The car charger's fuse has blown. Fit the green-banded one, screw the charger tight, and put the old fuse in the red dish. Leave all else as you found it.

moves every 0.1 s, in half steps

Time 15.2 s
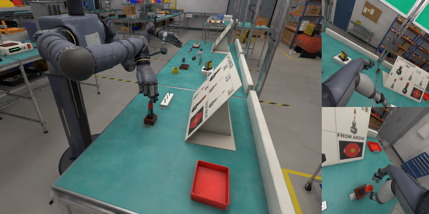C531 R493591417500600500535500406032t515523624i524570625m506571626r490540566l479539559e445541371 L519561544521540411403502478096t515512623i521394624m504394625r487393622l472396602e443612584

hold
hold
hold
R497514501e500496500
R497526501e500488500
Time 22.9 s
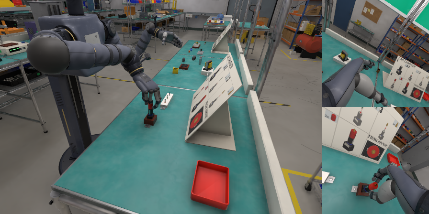C531 R493598417501600501574500433029t514524625i523569625m506569626r490540566l479539559e432534363 L519561544521540411403502478096t515512623i521394624m504394625r487393622l472396602e443612584

R500500500499604502500e590496559
R497500501499586502500t501506500i500495500m500494499e569490552
R499500502497546501500t500505500i500495500m500494499
Rt500505500i500495500m500494500
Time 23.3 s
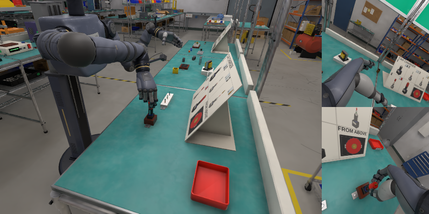C531 R493598417501600500534500406016t515531625i523562625m506561625r490540566l479539559e445532372 L519561544521539411403502478096t515512623i521394624m504394625r487393622l472396602e443612584

R498500499t500505500i500495500
Rt500500499m500501500
R500500500501494503500t501509497i500497499m500497498r500500499
R500500500501458503500t501516494i499494497m500493496r500500497l500500497
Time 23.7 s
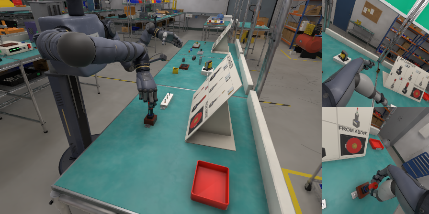C531 R492598417500600500536500407014t515531625i524560626m506561626r490540566l479539559e446532372 L519561544521540411403502478096t515512623i521394624m504394625r487393622l472396602e443612584

R501500498500416500500t501514496i499496498m500493497l501500497e436496452
R498500499501392498500i499495498r500500497
R496500498500386500500i499494498r500500497l501501497e397506442
R498500499500388500500t501514496
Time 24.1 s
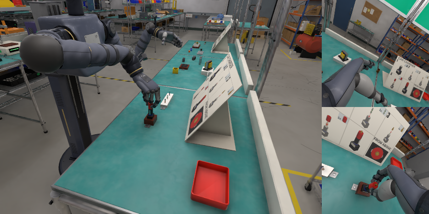C531 R492598417499600499592501461012t516533624i524560625m507560625r490540562l479540555e429533362 L519561544521540411402503478096t515512623i521394624m504394625r487393622l472396602e443612584

R500498500501390498500r500500497e399506461
R500500500501400498500r500501497l500500498
R498500499503414499500t500513496l500500498
R500500500502422501500e470496494
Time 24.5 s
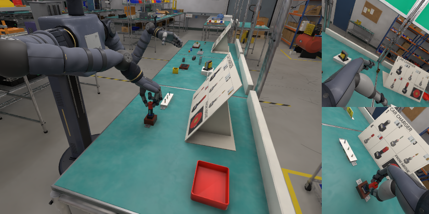C531 R492599417499600499596501529012t516533624i524560625m507560625r490541559l479540553e413534355 L519561544521539411403502478096t515512623i521394624m504394625r487393622l472396602e443612584

R501500498502426501500r500501498l500501498
R501500498503428499500
R501500498501430498500e508502501
R500500500500428500500r500501499l500501499
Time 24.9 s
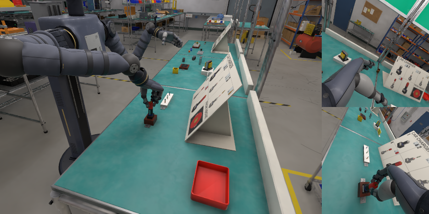C531 R492598417500600499573501569012t516533624i524560625m507560625r490541557l478541551e412534355 L519561544521540411403502478096t515512623i521394624m504394625r487393622l472396602e443612584

R500500500500422500500
R500500500502418501500
R500500500500408500500e563508521
R499500502500394500500
